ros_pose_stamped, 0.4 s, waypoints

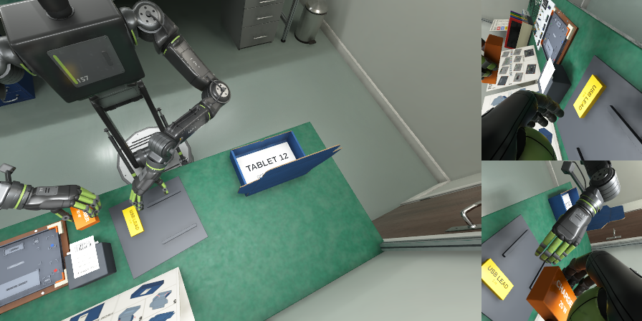R 487 -205 1049, 49 0 -87, 0 100 0, 47, tips 15 15 124, 21 78 125, 4 78 125, -12 76 122, -27 75 109. L 502 -33 937, 50 -3 -87, 6 100 0, 76, tips 15 -1 125, 21 -92 125, 4 -93 125, -12 -93 122, -27 -95 107. Base. Camera 777 72 1740, -28 28 -92, 51 85 10
right_pose: {position: {x: 0.4868, y: -0.2054, z: 1.0489}, orientation: {x: -0.001, y: 0.967, z: 0.000, w: 0.256}}
right_gripper: {position: 0.0474}
right_thumb: {thumb_x: 0.0152, thumb_y: 0.0155, thumb_z: 0.1242}
right_index: {index_x: 0.0209, index_y: 0.0777, index_z: 0.1253}
right_middle: {middle_x: 0.0041, middle_y: 0.0780, middle_z: 0.1252}
right_ring: {ring_x: -0.0125, ring_y: 0.0765, ring_z: 0.1216}
right_little: {little_x: -0.0273, little_y: 0.0747, little_z: 0.1091}
left_pose: {position: {x: 0.5025, y: -0.0327, z: 0.9372}, orientation: {x: 0.030, y: 0.966, z: -0.009, w: 0.257}}
left_gripper: {position: 0.0762}
left_thumb: {thumb_x: 0.0151, thumb_y: -0.0011, thumb_z: 0.1246}
left_index: {index_x: 0.0207, index_y: -0.0919, index_z: 0.1252}
left_middle: {middle_x: 0.0041, middle_y: -0.0925, middle_z: 0.1253}
left_ring: {ring_x: -0.0122, ring_y: -0.0928, ring_z: 0.1219}
left_little: {little_x: -0.0274, little_y: -0.0946, little_z: 0.1072}
base: {forward: 0.0000, left: 0.0000, turn_left: 0.000}

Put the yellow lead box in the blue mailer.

right_pose: {position: {x: 0.4866, y: -0.2055, z: 1.0491}, orientation: {x: -0.001, y: 0.967, z: 0.000, w: 0.256}}
right_gripper: {position: 0.0324}
right_thumb: {thumb_x: 0.0142, thumb_y: 0.0285, thumb_z: 0.1222}
right_index: {index_x: 0.0208, index_y: 0.0701, index_z: 0.1245}
right_middle: {middle_x: 0.0041, middle_y: 0.0751, middle_z: 0.1244}
right_ring: {ring_x: -0.0121, ring_y: 0.0739, ring_z: 0.1218}
right_little: {little_x: -0.0273, little_y: 0.0750, little_z: 0.1091}
left_pose: {position: {x: 0.5111, y: -0.1419, z: 0.9238}, orientation: {x: 0.030, y: 0.966, z: -0.008, w: 0.257}}
left_gripper: {position: 0.0765}
left_thumb: {thumb_x: 0.0152, thumb_y: -0.0009, thumb_z: 0.1244}
left_index: {index_x: 0.0206, index_y: -0.0921, index_z: 0.1252}
left_middle: {middle_x: 0.0041, middle_y: -0.0927, middle_z: 0.1253}
left_ring: {ring_x: -0.0123, ring_y: -0.0929, ring_z: 0.1221}
left_little: {little_x: -0.0275, little_y: -0.0945, little_z: 0.1073}
